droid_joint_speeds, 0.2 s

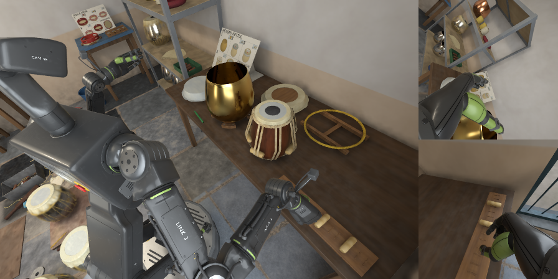R joints -49 43 45 110 29 -69 129, 235 -641 99, 61 -5 -79, -49 -80 -33, 15, tips 15 26 124, 15 68 125, 7 44 74, -10 40 66, -22 39 59. L joints 29 28 -8 140 18 -71 126, 491 159 491, 65 -75 11, -76 -63 17, 96, tips 15 12 123, 21 -106 124, 4 -106 125, -13 -107 122, -28 -104 102. Torso joints 422. Base. Camera -114 -544 821, 54 40 -74, 41 -89 -17

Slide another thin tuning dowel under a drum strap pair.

[0.01, -0.39, 0.11, 0.21, -0.86, -0.24, -0.35, 0.84, 0.000, 0.000, 0.000, 0.000, 0.000, 0.000, 0.000, 0.000, 0.000, 0.000, 0.000, 0.000, 0.000, 0.000, 0.000, 0.00, 0.00, -0.01, 0.00, -0.01, 0.00, 0.00, 0.00, 0.000, 0.000, 0.000, 0.000, 0.000, 0.000, 0.000, 0.000, 0.000, 0.000, 0.000, 0.000, 0.000, 0.000, 0.000, 0.001, 0.000, 0.000, 0.00]
